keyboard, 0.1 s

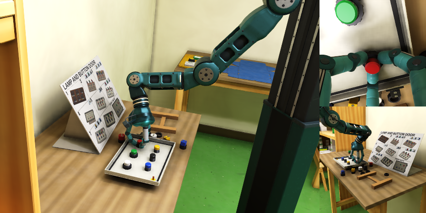R -18 654 1071, 0 100 1, -43 0 90, 18, tips 0 -17 150, 15 9 150, -15 8 151. Base. Camera 696, 4 42 91, 100 -9 0

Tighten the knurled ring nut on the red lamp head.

> a1 w1 e8 x3
